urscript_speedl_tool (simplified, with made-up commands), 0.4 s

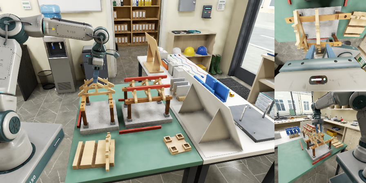R -219 378 814, -23 97 -4, 22 1 -98, 38. Base. Camera 637, 0 49 87, 100 0 0

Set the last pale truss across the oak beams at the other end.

speedl(in_tool([0.007, 0.134, -0.029, -0.16, 0.10, -0.66]), a=5)
rq_move(168)
set_base([0.000, 0.000, 0.000])
